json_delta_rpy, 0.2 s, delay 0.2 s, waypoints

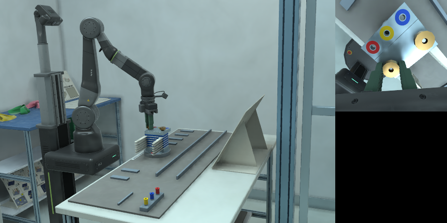R 386 64 144, 0 0 -100, 77 -64 0, 27. Base. Camera 1190 -1470 585, -41 89 -21, 91 41 -4

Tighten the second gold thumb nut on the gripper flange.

{"arm": {"position": {"x": 0.0, "y": -0.5, "z": 0.0}, "rotation": {"roll": -0.1, "pitch": -0.5, "yaw": -17.0}, "grip": 0.34}, "base": {"forward": -0.2, "left": -0.5, "turn_left": 0.1}}
